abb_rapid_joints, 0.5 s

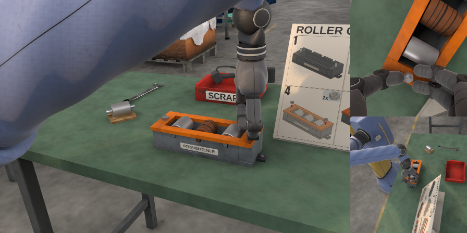R joints 134 45 -132 116 -70 23 114, 679 -316 917, -1 1 -100, 77 64 0, 15, tips 0 -19 158, 15 18 160, -15 18 160. Torso joints 516. Base. Camera 63 -713 1306, 63 65 -42, 69 -72 -8
MoveAbsJ [134.2,45.3,-132.0,116.3,-69.8,23.0,114.0], vmax, fine, tool0;
g_MoveTo 14.8;
Set_thumb [0.0,-19.4,158.5];
Set_index [15.2,18.0,160.0];
Set_middle [-15.2,17.9,159.9];
Set_torso [516.0];
Set_base [0.0,0.0,0.0];

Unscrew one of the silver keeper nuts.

MoveAbsJ [134.4,45.3,-132.1,116.7,-69.8,22.8,110.0], vmax, fine, tool0;
g_MoveTo 9.6;
Set_thumb [0.0,-20.4,158.5];
Set_index [15.2,11.1,160.1];
Set_middle [-15.2,11.1,160.0];
Set_base [0.1,0.2,0.0];
